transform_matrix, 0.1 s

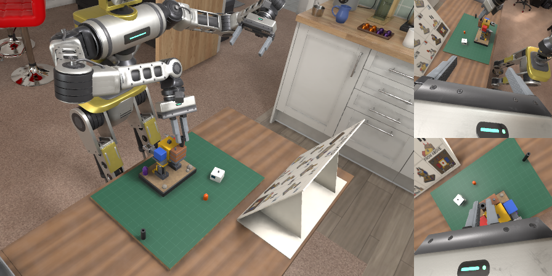R 437 -140 993, 47 -20 -86, -39 -92 0, 15. L 384 271 1142, 3 -80 -59, -100 -4 0, 110. Base. Camera 920 -766 1666, -41 65 -64, 79 60 10
right matrix: 0.793 -0.392 0.467 0.437 -0.338 -0.920 -0.200 -0.140 0.508 0.001 -0.862 0.993; gripper: 0.015
left matrix: 0.021 -0.999 0.029 0.384 -0.593 -0.036 -0.805 0.271 0.805 0.000 -0.593 1.142; gripper: 0.110
base: 0.000 0.000 0.000

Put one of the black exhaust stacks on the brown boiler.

right matrix: 0.794 -0.392 0.465 0.437 -0.338 -0.920 -0.200 -0.140 0.506 0.001 -0.862 0.992; gripper: 0.036
left matrix: 0.022 -0.999 0.029 0.384 -0.593 -0.036 -0.805 0.271 0.805 0.000 -0.593 1.142
